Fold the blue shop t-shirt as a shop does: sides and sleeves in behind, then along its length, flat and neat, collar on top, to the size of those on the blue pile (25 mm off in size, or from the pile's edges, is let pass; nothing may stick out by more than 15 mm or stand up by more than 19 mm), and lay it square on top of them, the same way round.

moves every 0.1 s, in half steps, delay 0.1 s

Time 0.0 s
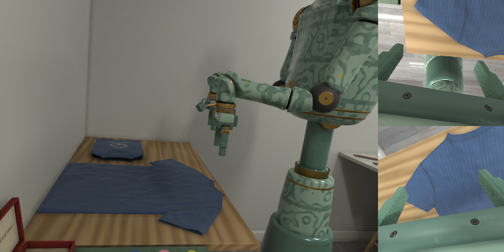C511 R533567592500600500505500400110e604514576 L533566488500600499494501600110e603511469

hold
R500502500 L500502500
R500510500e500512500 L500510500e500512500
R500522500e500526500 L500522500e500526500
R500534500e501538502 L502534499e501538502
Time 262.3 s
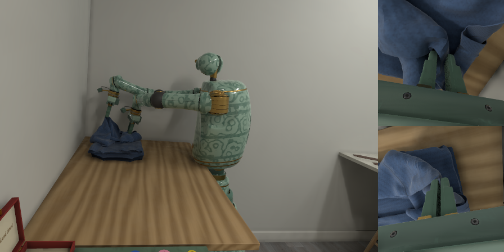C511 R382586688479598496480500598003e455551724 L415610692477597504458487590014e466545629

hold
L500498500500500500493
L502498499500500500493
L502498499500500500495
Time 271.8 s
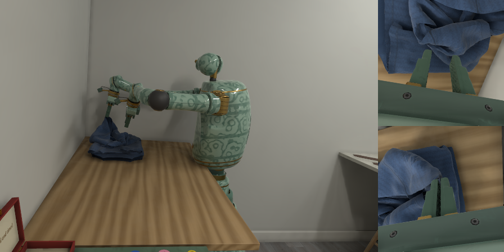C511 R382586688479598496480500598003e455551724 L421586646474591531482464591030e472538565

hold
L502498499500500500500
hold
L500498500500500500503
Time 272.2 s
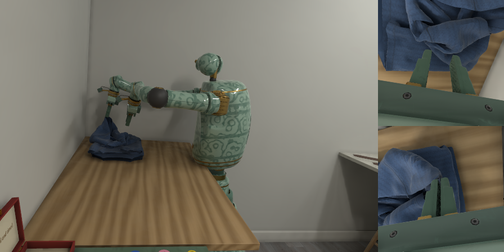C511 R382586688479598496480500598003e455551724 L421585647474592529481466592030e470536568

L495500503501506502500
L489502504504514502500
L483506507505518504500
L482506508505520504503
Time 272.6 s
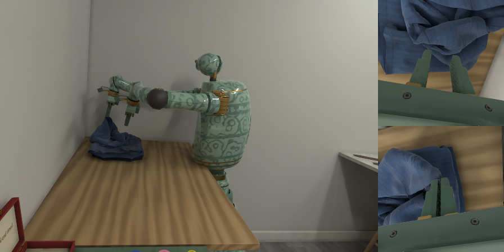C511 R382586688479598496480500598003e455551724 L419585648475591532488464593030e470537568

L480506509506522503503
L477506509507524505500
L476506510507526505500
L477508511507528505500
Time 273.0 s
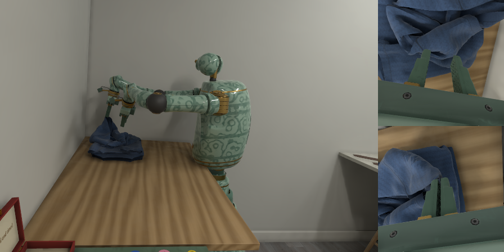C511 R382586688479598496480500598003e455551724 L414587650479589540505460592033e469542570

L478510513507530505500
L476510514507530508500
L476512514507528508500
L479514515507528505500
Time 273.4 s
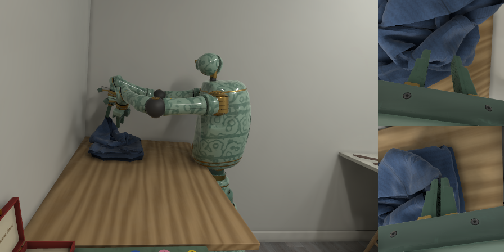C511 R382586688479598496480500598003e455551724 L409589653485586548527456586033e468548574

L480514514507528505500
L483516515507528505500
L483516515506528506500
L483514515506526506500
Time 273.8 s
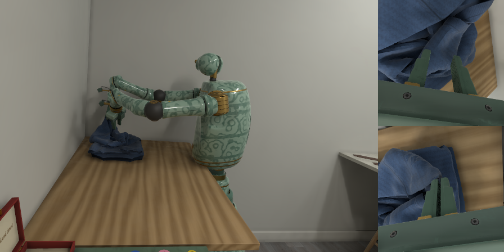C511 R382586688479598496480500598003e455551724 L405593656494583555545453576033e466553581

L486512513506522506500
L489514513505520504500
L488512512505518504500
L492508509504516502500
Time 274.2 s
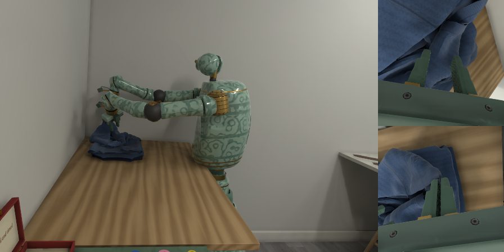C511 R382586688479598496480500598003e455551724 L401596658501581559559452565033e464555589

L496504505
hold
hold
hold
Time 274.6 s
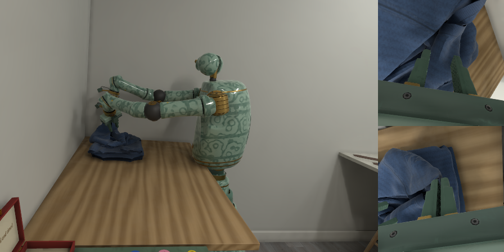C511 R382586688479598496480500598003e455551724 L400597659503580560563452561033e463555594

L503514505499500503500
L505528513
L507534517
L507532519
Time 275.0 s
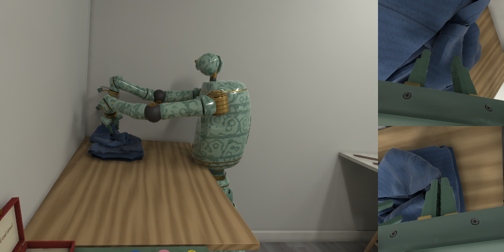C511 R382586688479598496480500598003e455551724 L401601661503580560563452561033e464557595

L505526520
L503520521
L502508515
hold
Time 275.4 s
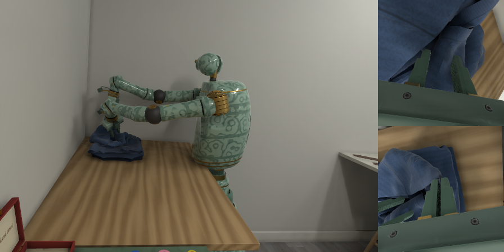C511 R382586688479598496480500598003e455551724 L402607665503580560563452561033e464560598

L503498501
hold
hold
L503504505500502500500
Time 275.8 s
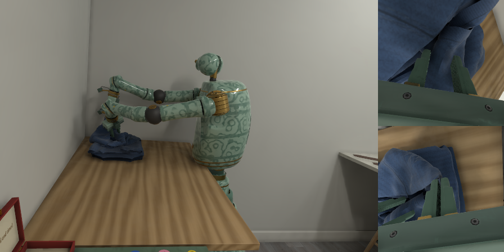C511 R382586688479598496480500598003e455551724 L402607666502580560563453561033e464560599

L505508509500502500497
L509510511
L509508511
hold
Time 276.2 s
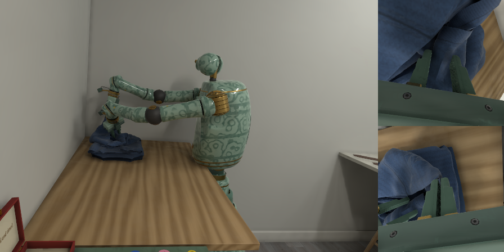C511 R382586688479598496480500598003e455551724 L403609667503580560564453561030e464561600

hold
L502500499500500500490
L502500499500500500490
L501498502500500500494
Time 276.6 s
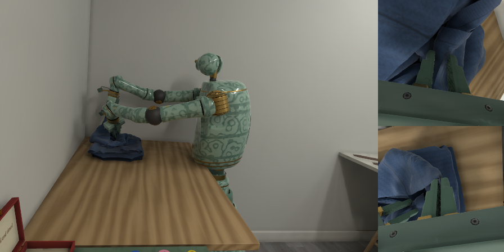C511 R382586688479598496480500598003e455551724 L403609668503580560564453561020e464561600

L501498502
hold
hold
L502498499500500500493
L502498499500500500493
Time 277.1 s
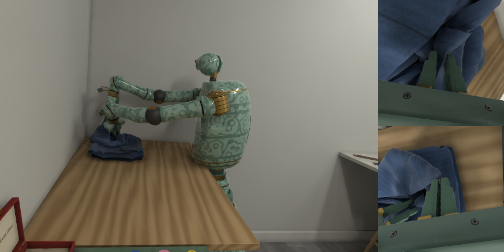C511 R382586688479598496480500598003e455551724 L403609668503580560564452561014e464561600

hold
hold
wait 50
R503498494 L502492499499494498500
R505496485 L505486497500490496500
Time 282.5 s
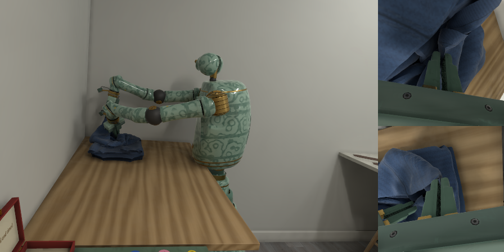C511 R382586688479598496481500598003e455551724 L403609668503580560563452561005e464561600

R507492480501500502500 L508480493500486496500
R509492479 L509480492498484497500
R509492476 L510478494498484497500
R510492473 L512476493499482494500e501482467
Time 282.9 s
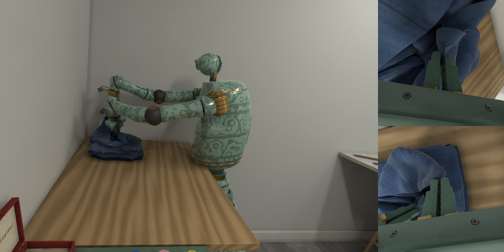C511 R383585684478597496480499598003e455551722 L405605667499581559555451568005e465561594

R511492471501500502500 L514474492499480494500
R511492471 L516474491499480494500
R510494469 L518476492499478494500
R510494466501500502500 L520478491499478494500
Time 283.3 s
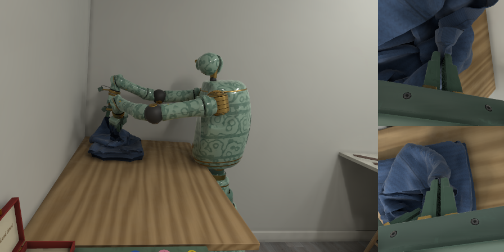C511 R385584677477597497481499598003e455550719 L407600665494581558542450576005e465557587

R512496465 L525480488499478494500
R512496465503500501500 L527480487498476492500
R513496467 L528482488498476492500
R513498467 L531486489498476492500
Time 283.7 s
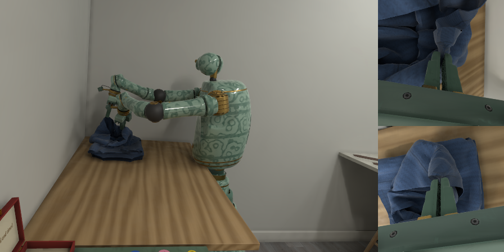C511 R387583670477597498481497598003e456549714 L412596663488583555525449582005e467554579

R511498468501500502500 L532488491497478495500
R510498466 L533490493497478495500
R510500466 L531492494498478492500
R511500468501500502500 L531492494498478492500
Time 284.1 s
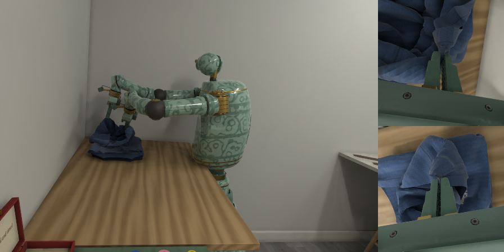C511 R389583664476597499481496598003e456549709 L418594661482584551510450586005e468550573

R511500471 L529494495499480494500
R511500471 L528496496500482496500
R508500474 L526498497499482494500
R508500477501498502500 L523496496497484495500
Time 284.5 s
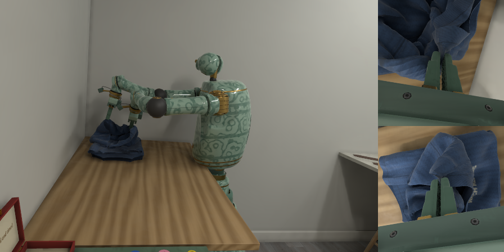C511 R392583656475597499481496598003e457548704 L425593660478585547493450586005e469547570

R508500482 L520496498498486497500
R509500483 L518498499498488497500
R506500490 L511500498
hold
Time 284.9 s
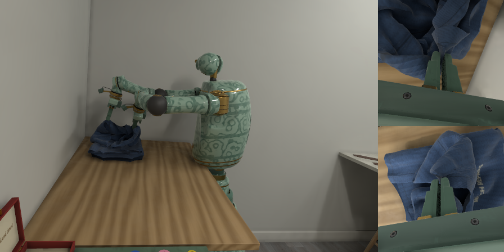C511 R393584652475597500480495598003e458548701 L429592659476587544483452586005e470544569

hold
R500498500
hold
hold
hold
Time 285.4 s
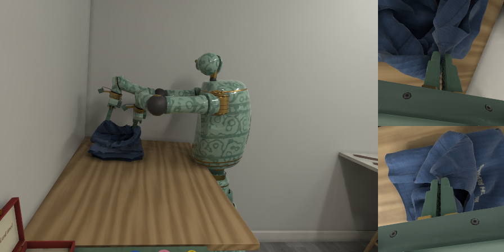C511 R393584652475597500480495598003e458547701 L429593659476587544483452586005e470544569

hold
R502500503500502500500 L502498503
R502500511 L501498509 B500502502
R500498516e493500520 L499498514 B500504504
R499498522500502500500 L501498518500502500500 B500506505
R499498526 L501498522 B500507506
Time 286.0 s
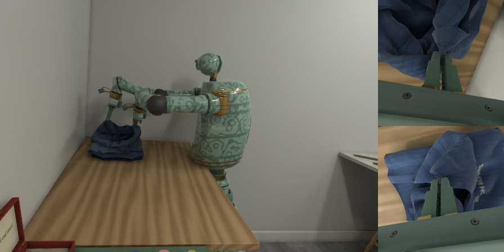C511 R393584652475597500480495598003e458548702 L429592660476587543482452586005e470544569

R500500532500502500500 L499498531500504500500 B500508507
R500498539500504500500 L500498535500504500500 B499509509
R498498545500504500500 L500500539502504499500 B499511510
R499498547500504500500 L499498542501504502500 B500512511
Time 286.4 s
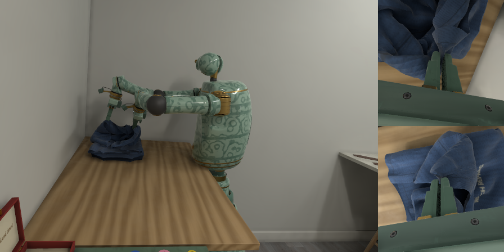C511 R393584653474597500480495598003e456550703 L429592660476587543483452586005e469544569

R498500552502506499500 L499498547501504502500 B500513512
R496500558502506499500 L499498549500506500500 B499514513
R498498561500506500500 L501498553500506500500 B499515513
R499498563500506500500 L500498556500506500500 B500515514
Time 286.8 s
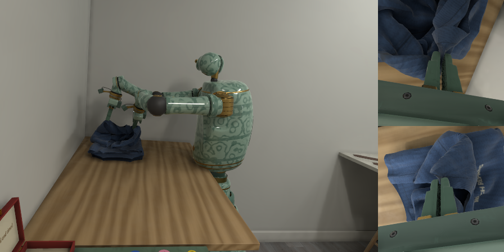C511 R393584652475597500481495598003e453553704 L429593659476587544483452586005e470545569

R496500565500506500500 L499500558500506500500 B500516514
R495500568500506500500 L497500559500506500500 B499516515
R497498567500506500500 L499498558501506502500 B499516515
R500496567500506500500 L500496560501506502500 B499517516
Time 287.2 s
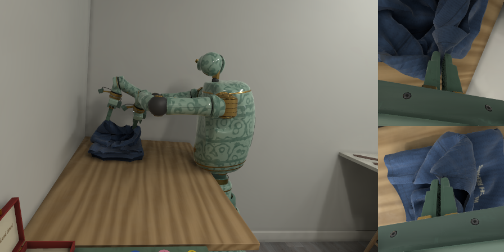C511 R393584653474597500481495598003e452555704 L428593660477587543483452586005e472545570

R498500568502506499500 L498498561 B499517515
R497500567501506497500 L499498558500504500500 B499516515
R498498564499506498500 L499498558500506500500 B500516515
R498498564500506500500 L498498557500506500500 B500516514
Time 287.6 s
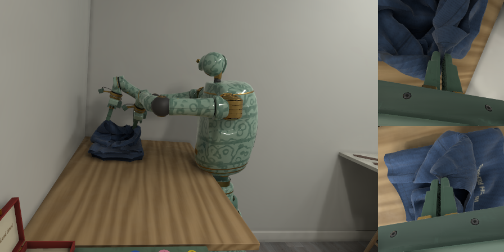C511 R393584652475597500481495598003e452557704 L429592660476587543482452586005e475545572

R497500559 L498500552501506502500 B499515513
R498498557500504500500 L499498549501506502500 B499514513
R500498556500506500500 L500498548 B500513513
R497498550500506500500 L500498544500504500500 B500512511
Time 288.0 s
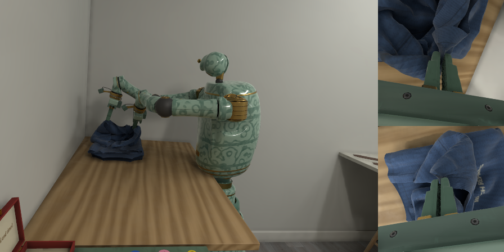C511 R393584652475597500480495598003e452557703 L429592659476587544483452586005e479546574

R496500544 L500500539502504499500 B499511510
R500498539500502500500 L500498535500504500500 B499510509
R501498534500504500500 L501498530501504502500 B500509508
R498500529 L501498525 B500507507
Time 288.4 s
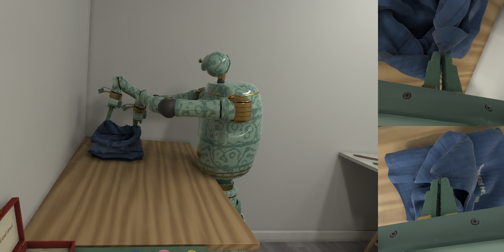C511 R393584652474597500480495598003e453558702 L429593659477587544482452586005e483546576

R499500522502502499500 L498500520 B500506505
R501498518 L499498514 B500504504
R502498511 L503498510500502500500 B500503502
L500498504
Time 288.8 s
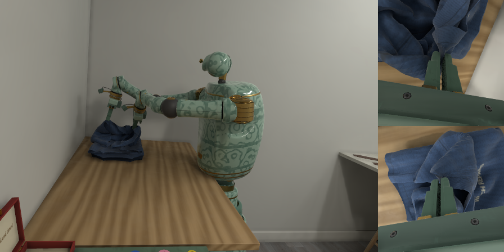C511 R393584652475597500480495598003e453557701 L429592659476586544482451586005e485546577

hold
hold
hold
hold
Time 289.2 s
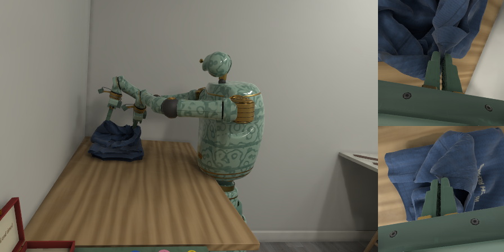C511 R393584652475597500480495598003e453558701 L429592659476587544483452586005e486546577

R504500491503500501500 L505500493
R509500483505500501500 L511500487503500501500
R511500475506500503500 L512500481504500500500
R512502472509500504500 L513500479506502499500
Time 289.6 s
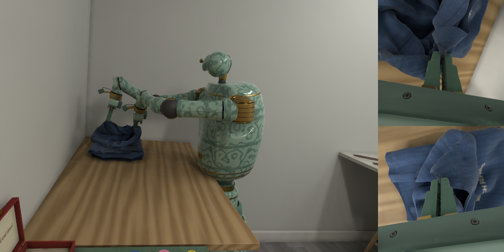C511 R394584650474597503480492598003e453557700 L430593657476586545483450585005e485547574

R511504471509500504500 L516502477506502499500
R513506467509500504500 L517502474506502499500
R513506467512500505500 L516504472
R512508465512498505500 L516504472506500499500
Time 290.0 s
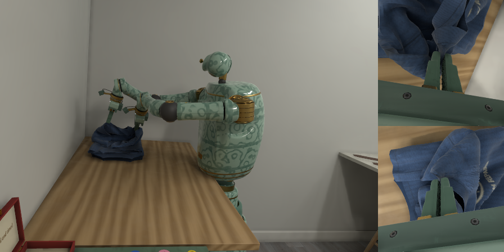C511 R396585643471595510481484597003e452557695 L433593652477584549483447583005e485549565

R512512465512500505500 L516508472506502499500
R510516466512500505500 L515510470506502499500
R510516469512500505500 L514510473506502499500
R511516471509500504500 L514510476506500499500
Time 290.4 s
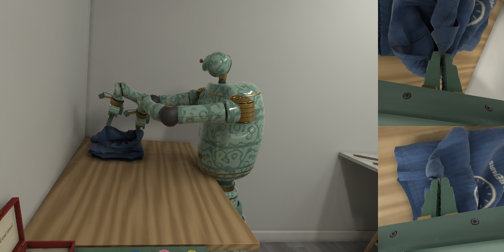C511 R399588636468593518481475595003e451557688 L436595646478582553484443581005e486552556

R510516473509500504500 L512512477504500500500
R509518476509498504500 L511510480504502500500
R506514478508498502500 L511508482504502500500
R504512484505500501500 L508508486
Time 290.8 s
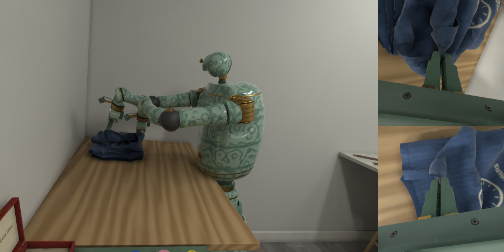C511 R400592630465591524481468593003e451558681 L438598641478580556484440579005e487555549

R504504491 L505504493502500499500
R503502498501500502500
hold
hold
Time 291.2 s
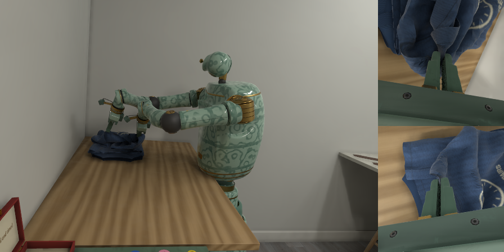C511 R401594628464590526482466592003e451558678 L439599640479579557484439578005e488557546

hold
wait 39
R500502493503500501500 L503502494
R502506483507500500500 L506506487503502501500
R502512476510500501500 L508508482504502500500
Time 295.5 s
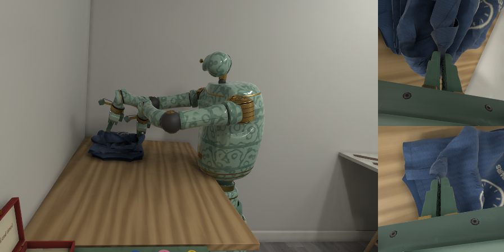C511 R401594628464589527482465592003e451558678 L439599639479579557484440578005e488557546

R501514474510502501500 L509510479506502499500
R501518474510500501500 L512512481506502499500
R499518475513500502500 L511514480504502500500
R498522476513500502500 L511516480506502499500
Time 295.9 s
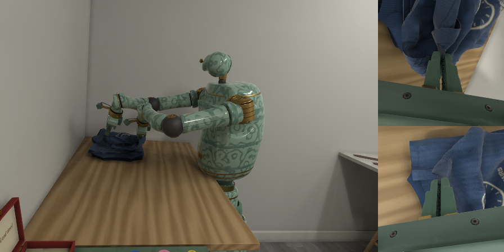C511 R401597622464587534482458589003e452559669 L441601635480577561485436576005e491561541

R497524479513500502500 L511518482506502499500
R494526482511500503500 L510518485
R494524485511500503500 L509516488504502500500
R495522487510500501500 L507516489504502500500
